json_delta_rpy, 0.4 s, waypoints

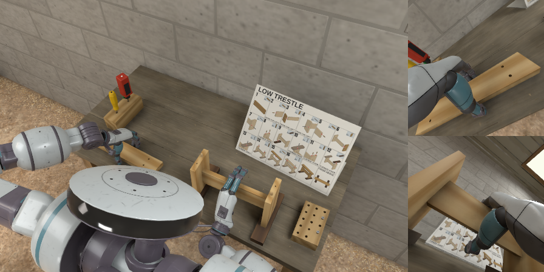R 577 -2 100, 99 0 -17, 17 0 99, 98, tips 21 -1 153, 30 117 155, 6 117 155. L 520 505 20, 1 0 -100, -100 3 -1, 89, tips 21 -3 153, 30 -113 154, 6 -113 154. Base. Camera -73 -300 1222, 53 36 -77, 51 -86 -4

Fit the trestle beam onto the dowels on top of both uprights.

{"right": {"position": {"x": 0.3, "y": 0.2, "z": -0.1}, "rotation": {"roll": 0.0, "pitch": 0.4, "yaw": 0.1}, "grip": 0.83, "thumb": {"thumb_x": -0.2, "thumb_y": 0.0, "thumb_z": 0.0}, "index": {"index_x": 0.1, "index_y": 0.9, "index_z": 0.0}, "middle": {"middle_x": 0.1, "middle_y": 0.2, "middle_z": 0.0}}, "left": {"position": {"x": -0.1, "y": 0.0, "z": 0.9}, "rotation": {"roll": -0.1, "pitch": 0.2, "yaw": 0.0}, "grip": 0.67, "thumb": {"thumb_x": 0.0, "thumb_y": -4.0, "thumb_z": 0.0}, "index": {"index_x": 0.0, "index_y": 6.8, "index_z": 0.0}, "middle": {"middle_x": -0.4, "middle_y": 6.0, "middle_z": 0.4}}, "base": {"forward": -0.1, "left": 0.1, "turn_left": 0.0}}
